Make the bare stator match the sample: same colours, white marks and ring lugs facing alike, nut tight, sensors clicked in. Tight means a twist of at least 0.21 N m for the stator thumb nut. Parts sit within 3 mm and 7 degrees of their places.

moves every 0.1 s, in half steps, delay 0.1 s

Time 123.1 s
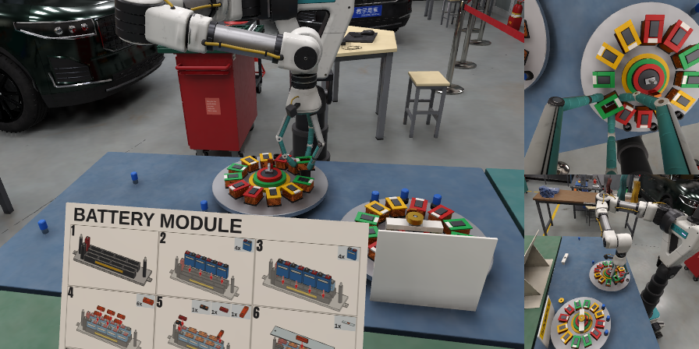C529 R521619482500600500442499581035t500476699i519511699m478512699e435526479

R504534504500494503500e506512497
R500540503
R500540503t500506499i496497499m508494498
R503528503t500502500i499499500m503498500
Rt500499500i500501500m499500500
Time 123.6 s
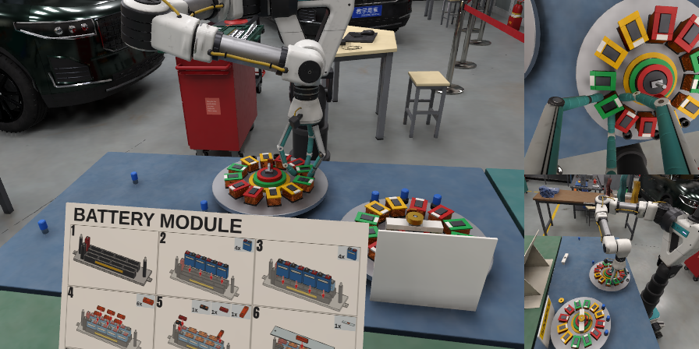C529 R521627482498600501439498579036t500475699i520511699m478512699e438529477

R503500503i501501500m499501500
Rt500498500i502501500m498501500
Rt500498500i502501500m498501500
R501498501t500497500i503502500m497501500
hold
Ri503502500
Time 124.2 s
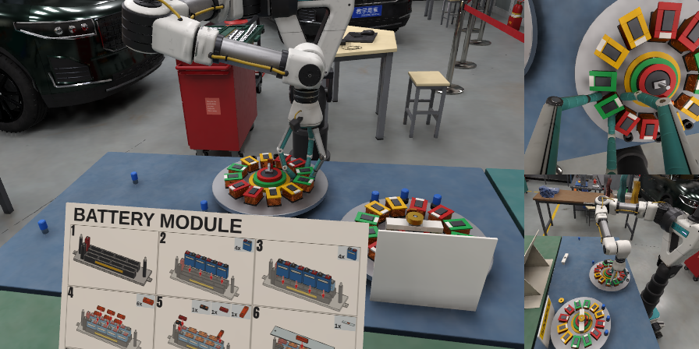C529 R521627482498600501439498579043t500471699i523514699m475514699e438529477

R501488501m499501500
R501474501t500499500i502501500
R492458491500504500500t500498500i502501500m499501500
R471450473500512500500m499501500
R443456447500522500500
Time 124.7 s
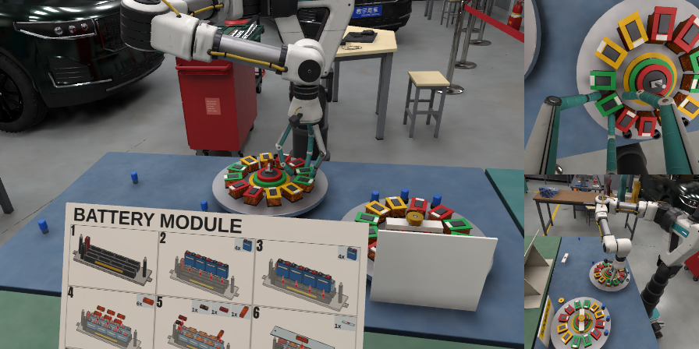C529 R520623481498600501440498580048t500469699i527516699m474515699e436527479

R415474424500530500500
R398490407500536500500
R388498400500538500500e417492564
R387502398497540500500
R387502398497540500500
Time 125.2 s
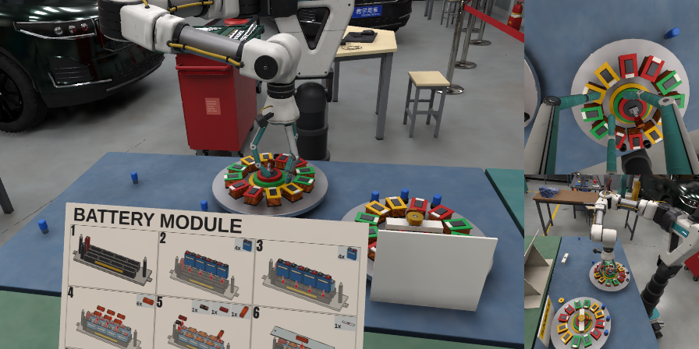C529 R501619464499600502460498592050t500469699i527516699m473515699e419524491

R387502398499540501500
R387504398499538501500
R387508398499538501500
R387510398497540500500
R387510398497540500500
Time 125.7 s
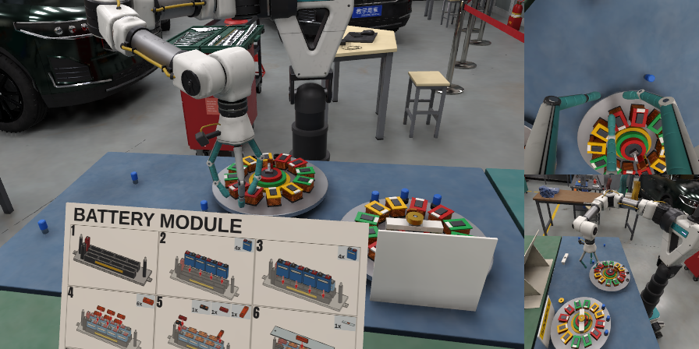C529 R477621442499600502487498599050t500469699i527516699m473515699e412526498

R388510397497540500500e500508500
R388510397497538500500
R388512397499538501500
R391512403499538501500
R401510410499536501500
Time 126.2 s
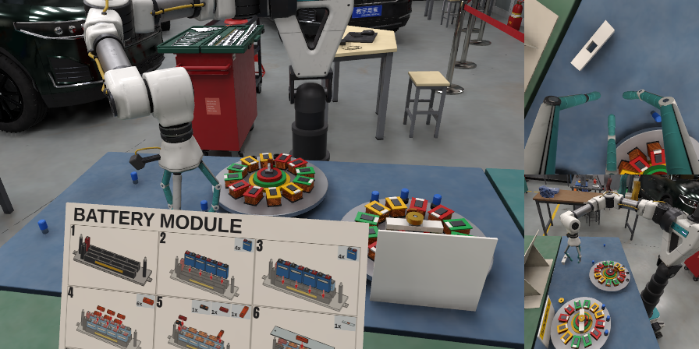C529 R452624421500600502516498599050t500469699i527516699m473515699e414528496

R416506425496530501500
R440504447496522501500
R462502467496514501500
R483498483
R494498494499502501500
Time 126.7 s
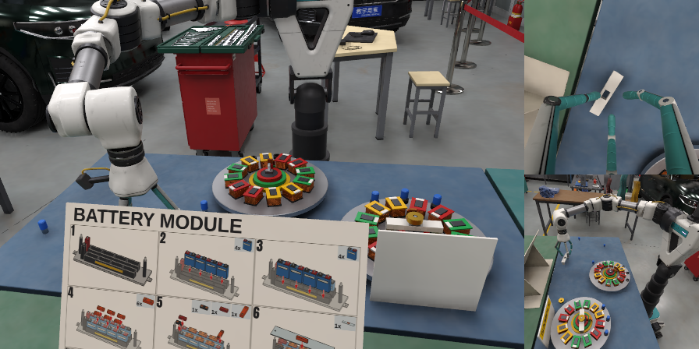C529 R437625407501600501534499594050t500469699i527516699m473515699e418531492

hold
hold
hold
R506510500
R507522499
R507532499
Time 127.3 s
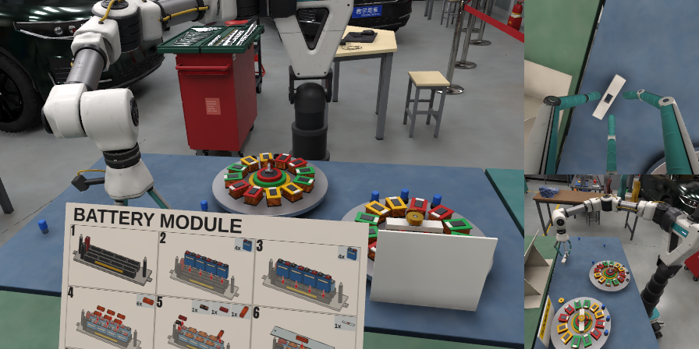C529 R437626407500600500534500594050t500469699i527516699m473515699e419532491

R504532501t500502500i498499500m502499500
R503522503499500501500t500508500i493496500m507496500
Rt500511500i490494500m510494500
Rt500511500i490494500m510494500
Rt500501500i498499500m502499500
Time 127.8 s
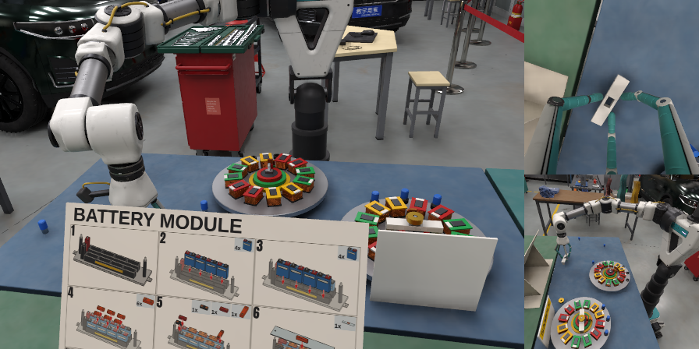C529 R437632406500600500534500594033t500477699i519512700m481511699e419534491

Rt500505498i495496498m505496498
Rt500509497i491493496m509493496
Rt500511497i490492496m510492496
Rt500513496i490492496m510491496
Ri495492498m506492498
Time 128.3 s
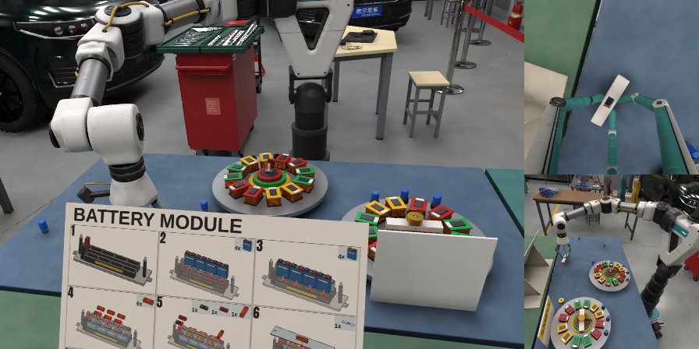C529 R437632406500600500534500594024t500478699i513510698m487510698e419534491

Rt500512497m505491498
Ri496491498
hold
Ri496490498m504490498
Ri491493497m509493497
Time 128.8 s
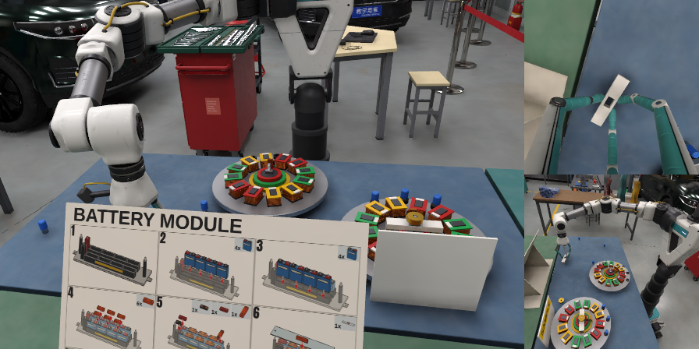C529 R437632406500600500534500594024t500478699i513510698m487510698e419534491

R503490503
R503480503
R501464501i494492497m506492497
R501450501
R513440513
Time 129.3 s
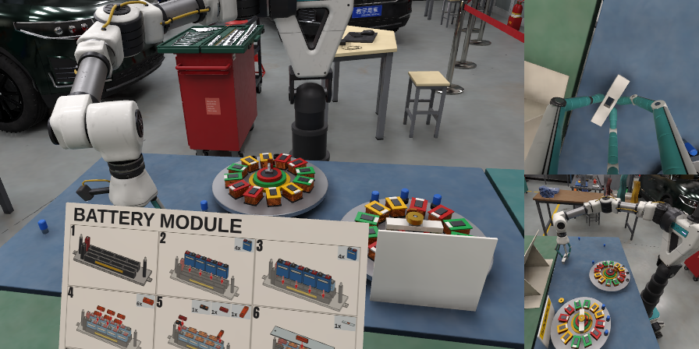C529 R437629406500600500534500594022t500478699i511510698m489510698e419532491

R531436534500498500500
R553444563500496500500i495491497m505491497
R572458591500494500500e460470539
R588474610503492500500
R596484618503492500500
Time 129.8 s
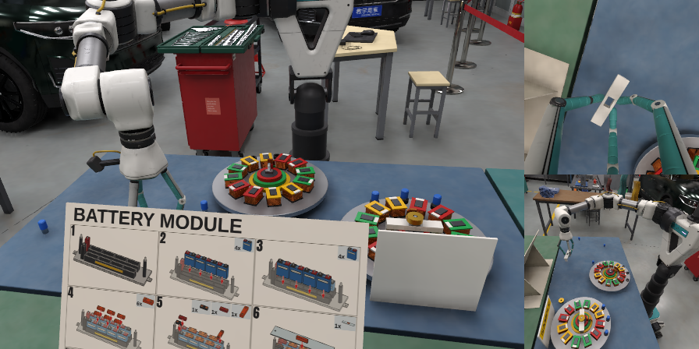C529 R446618416499600499532501595022t500478699i511510698m489510698e411526499

R599486621501492499500
R599486621501492499500i496491497m504490497
R599486621501492499500
R599486621503492500500i494493497m506493497
R599486621503492500500e494490506
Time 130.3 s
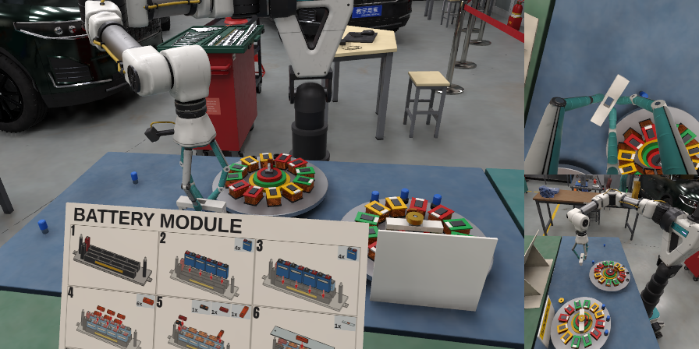C529 R467616441499600499526501596022t500477699i511509697m489509698e407524504

R599486621501492499500e504490499
R599486621501492499500e506490492
R599486621501492499500
R595490617503492500500
R586488606503492500500
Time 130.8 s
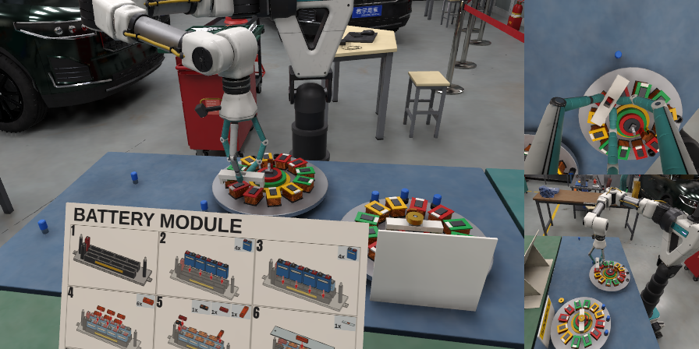C529 R485614464500600499521501598021t500478699i511510697m489510698e408522502

R571494587
R550504566501496499500
R531510540
hold
hold
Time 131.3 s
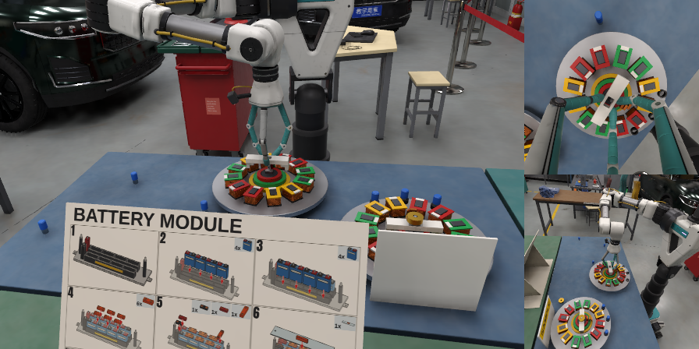C529 R499614481500600500517500598021t500478699i511510697m489510698e414522495

hold
hold
R503508503499500501500
R503520503
R503530503496500501500
R501534504494500500500
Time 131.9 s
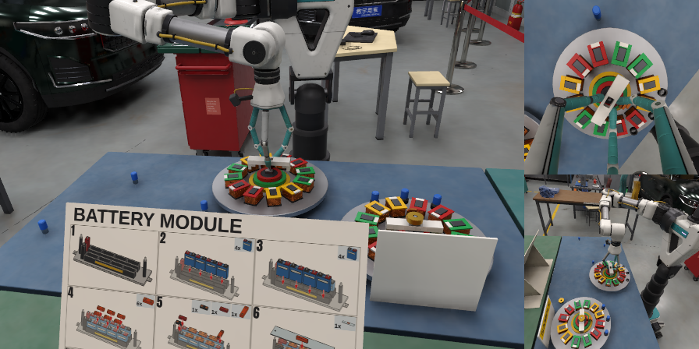C529 R500616481500600500517500599021t500478699i511510697m489510698e415523495

R501534504e496512504
R501530504494500500500
R503518503496506501500
R504508501497512500500
R504502501500518500500
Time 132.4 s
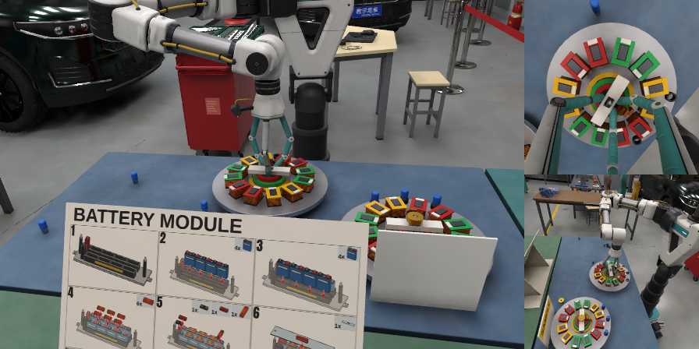C529 R500622481499600496518504598021t500478699i511510697m489510698e416526494

R503500500500520500500
R501500501500520500500
R501500501500518500500t500508498i495495498m504494498
R501500501500514500500t500503499i498498499m501498499
Rt500499500i500501500m499500500
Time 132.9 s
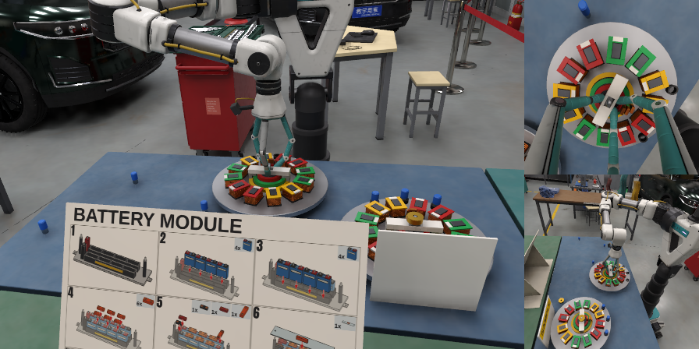C529 R500622481499600496531504595022t500478699i511510697m490511697e416527494

Rt500499500i501501500m498500500
R501500501t500498500i502501500m497500500
Rt500498500i503502500m497500500
Rt500495500i507504501m492502501
Rt500493501i511504502m488502502
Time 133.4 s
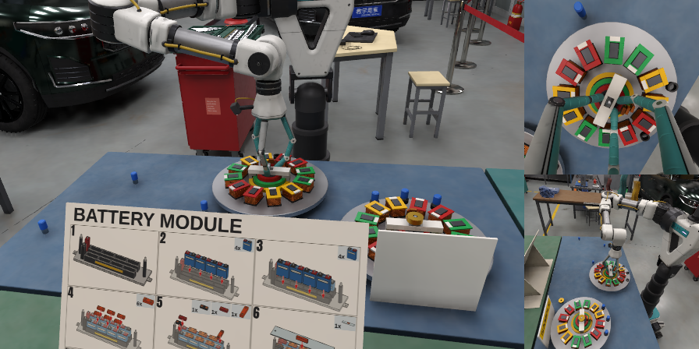C529 R500622481499600496534504594025t500476699i513510697m489513697e416527494

Rt500493501i512504503m486502503
Rt500500501i512503503m486501503
Rt500503500i511503503m488501503
Rm490501502
Ri508503502m491501502
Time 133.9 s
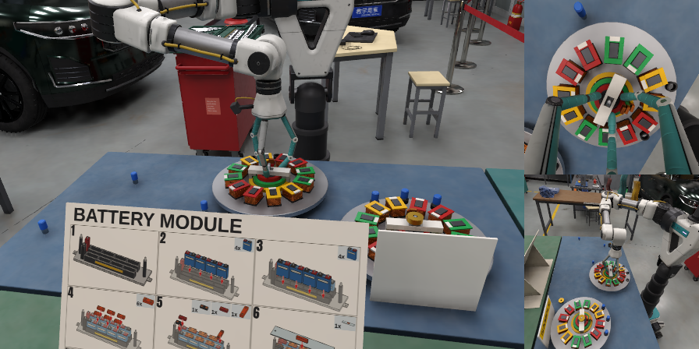C529 R500622482499600496534504594043t500472700i524513699m476514699e416527494

hold
Rm499499500
Rm502499499
Rm503498499
R501490501m504498499
R501470501i506503503m505498500
R506452486500492500500i504503502m505499499
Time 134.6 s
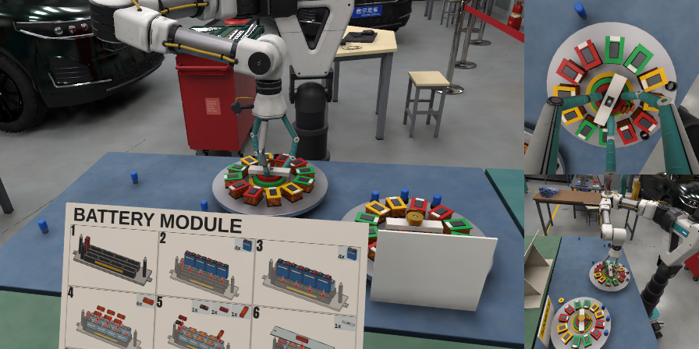C529 R500622481499600497534504594047t500472700i526514699m471515700e416527494

R517446458500476500500i496499499e510470493
R532462421501454501500i494498498e530474473
R545486386503434503500e551490455
R552508362503420503500i498499499e563506447
R555520351501414501500i499499500e576512443
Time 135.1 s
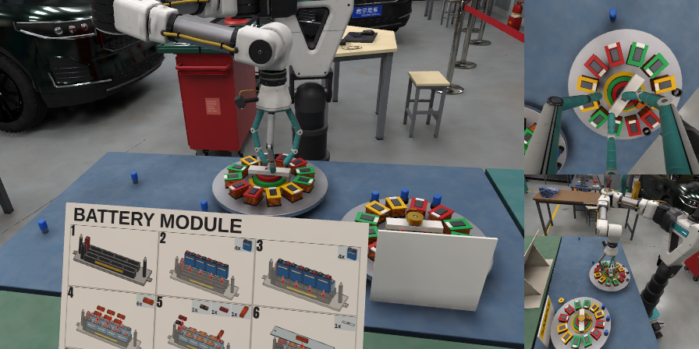C529 R505614467499600498507502600043t500472700i525515700m476514699e424522487

R557524349501412501500
R558522348500412500500
R558522348500412500500
R557524346500412500500
R555524348500412500500
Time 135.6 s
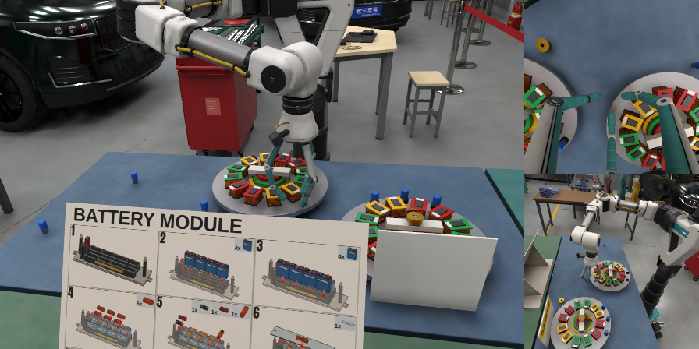C529 R515619438499600499452500588043t500472700i524514700m476514699e439525477

R555524348500412500500
R555522354499414499500
R552520362499420499500
R544516385499432499500
R532514413497448500500
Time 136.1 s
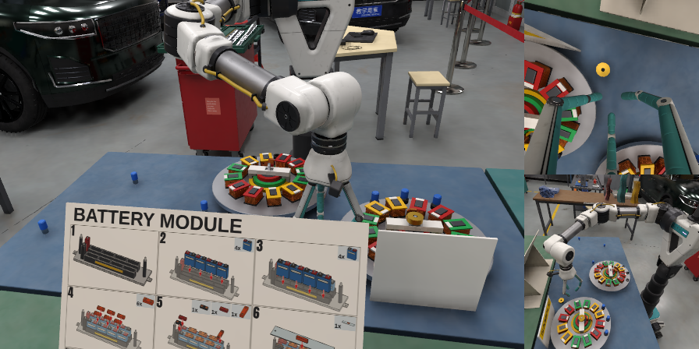C529 R526624406500600501410499543043t500472700i524514700m476514699e465533468

R520508444497466500500
hold
hold
R500498500497498500500
R501498501
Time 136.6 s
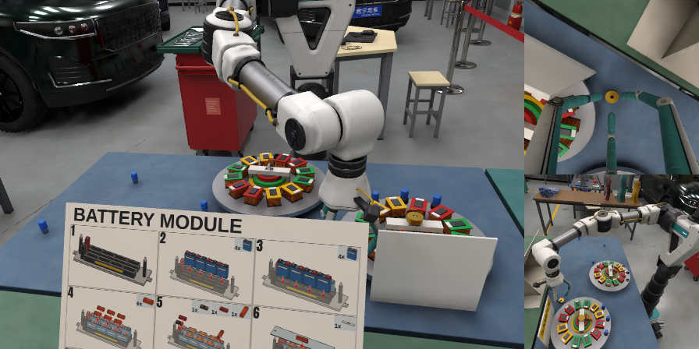C529 R530626394500600501402499519043t500472700i524514700m476514699e481537466

hold
R503500503
R501516504497500500500
R500534506
R499546504
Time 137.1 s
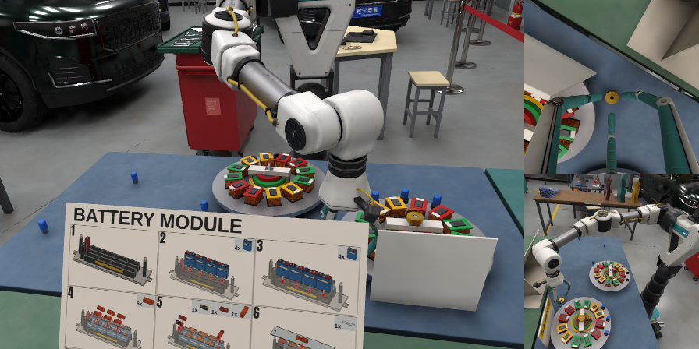C529 R531628394500600500402500519043t500472700i524514700m476514699e480538466

R500546503t500503500i497499500m502499500
R503530503499500499500t500509500i492496500m507496500
R501514504t500512500i489494500m510495500
Rt500506500i491494500m510495500
Rt500500499i500499500m500500501
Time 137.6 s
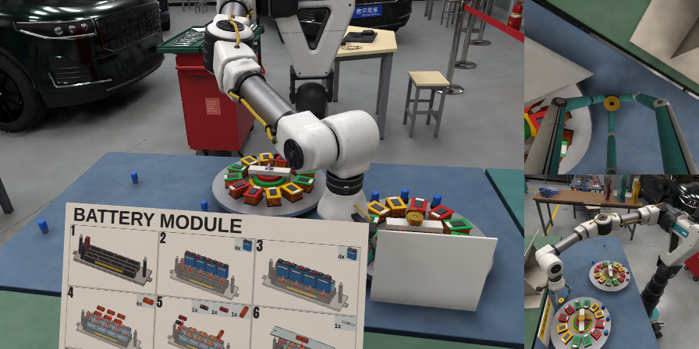C529 R530635394500600499402501519027t500481700i517510700m482510700e480542467

Rt500507498i493496497m505497498
Rt500513496i486493494m512494495
Rt500516495i481490493m517491493
Ri482489493
Ri482488493m517491494
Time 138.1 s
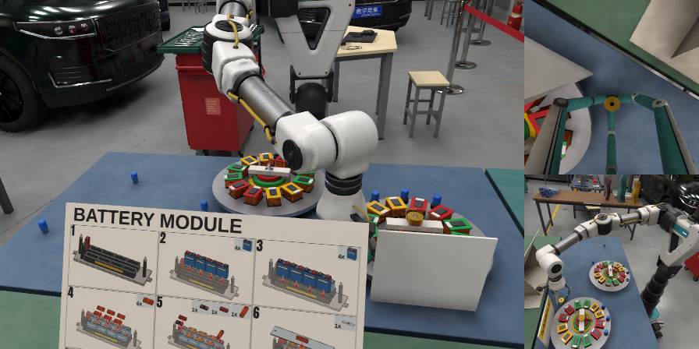C529 R530635394500600499402501519025t500482699i516511700m483509699e480542467

Rt500513496
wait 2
R501486501
R501474501
R503456503
R500444508500498500500
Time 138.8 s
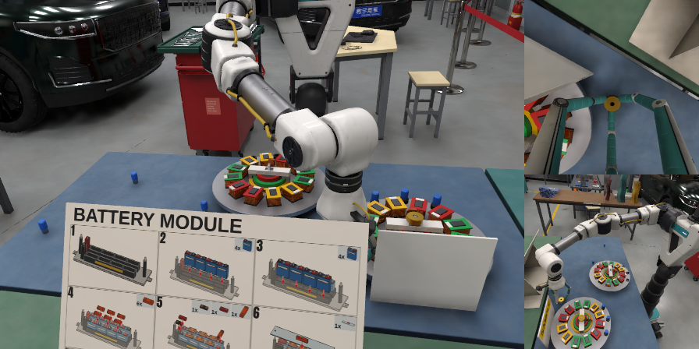C529 R530632394500600499402501519025t500482699i516511700m483509699e479540466

R491434531500480500500
R479434562500456500500
R463446600500428503500
R452462631501406501500
R446472651501392501500i483487493m518492493e364466535
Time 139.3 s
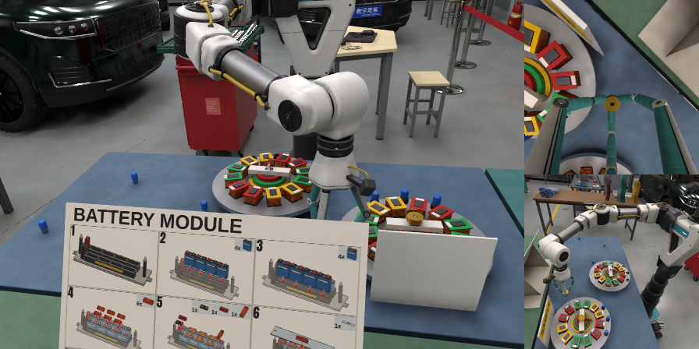C529 R525621407500600498401500484025t500482699i516511700m483509699e460531468

R444478658501386501500e371470542
R444478658501386501500
R444480658503386503500
R444478658503384503500i481489493m515491494
R444478658503384503500
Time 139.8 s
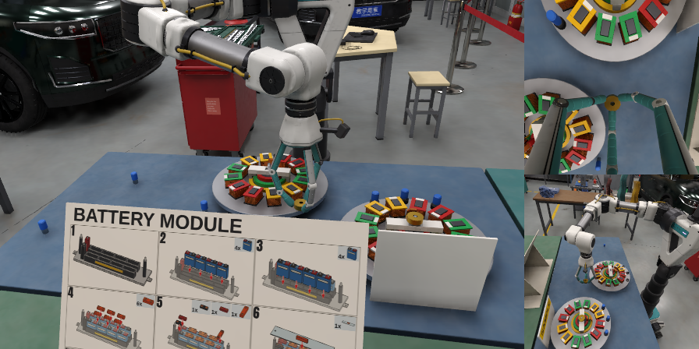C529 R513616440500600498445498417025t500482699i518510700m485510699e435525479

R446478656503384503500
R447480655503386503500e413484565
R449482648503392503500e427484563
R453484632503402503500
R465490604503424503500
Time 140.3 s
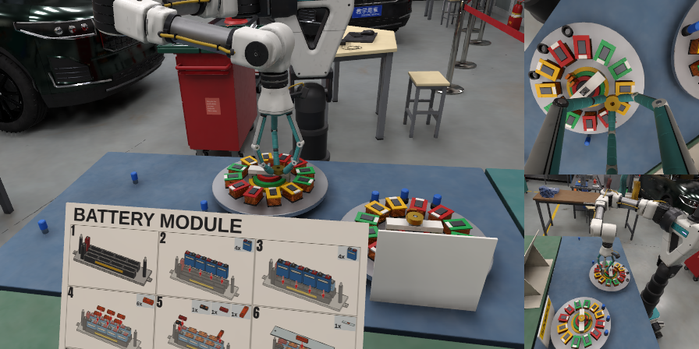C529 R503613468501600497515497401025t500482699i517510700m484510699e420523490

R475498572503446503500
R488502539503470503500
hold
R501500507
hold
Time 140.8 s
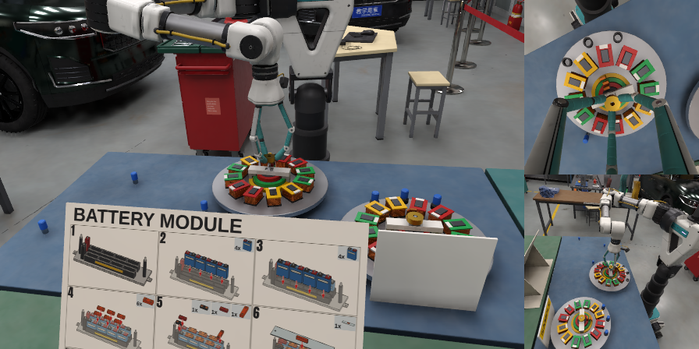C529 R499613480500600499544499410025t500482699i517510700m484510699e414522496

hold
hold
R501502499504500499500t500512497i482489493
R500508497507500496500t500511497i482490493m514492495
R499518499i483490493
R500526500t500508498i487493496m510494497
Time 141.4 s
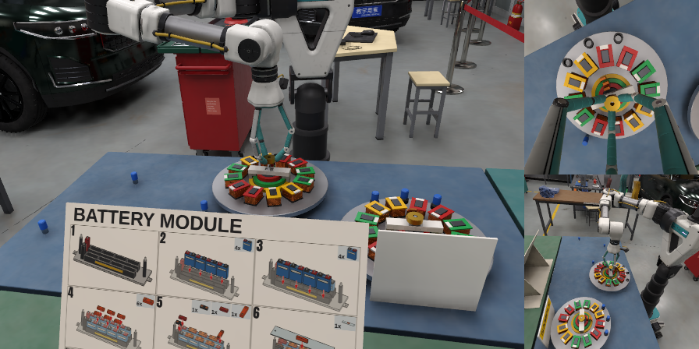C529 R499614480501600502544501410025t500482699i517510700m484509699e414523496

R501520501t500503499i496497499m504498499
Rt500499500i501500500m500501500
R503502503t500499500i501500500m499501500
Rt500498500i502501500m499501500
Rt500498500i502501500m498501500
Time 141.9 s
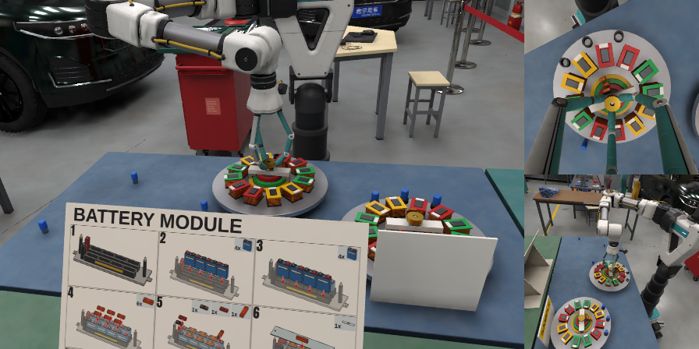C529 R499617480502600502544501410029t500480699i519511700m482511699e413525497

Rt500495500i504502500m496502500
Rm496502500
Rt500497500
R501498501
Rt500503500i497498499m502499500
R503494500497500503500t500508500i492495499m507496500
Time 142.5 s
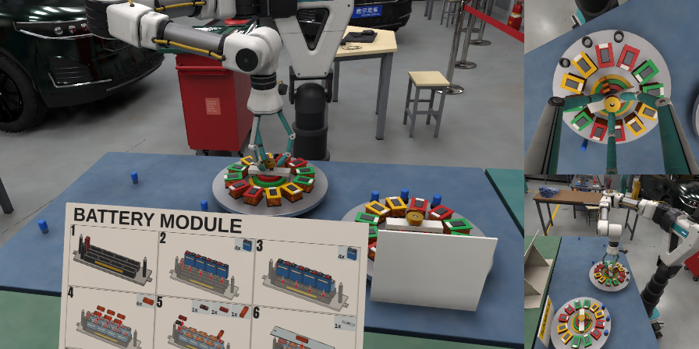C529 R499617480502600502544501410039t500475699i523513700m478513699e413525497

R504490499496500504500t500511500i490494500m510494500
Rt500503499i496498499m504498499
R504492499499508501500t500505497i491495496m506496497
R503494500500544500500t500506497m507497497
R503496500500586500500t500509498i490495497m508496498e493500507
